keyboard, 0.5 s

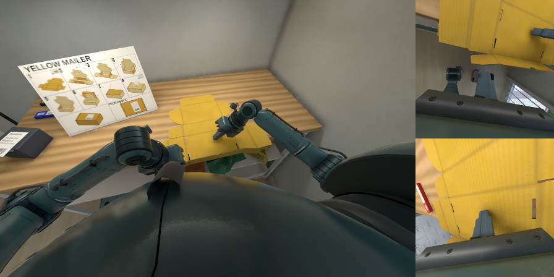R 37 506 383, -56 83 4, 80 53 26, 0. L -104 423 194, 19 96 22, 95 -23 20, 0. Base. Head -13 54. Camera 1302, 0 80 59, 100 0 0

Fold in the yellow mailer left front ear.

L> a11 f61 w24 l1
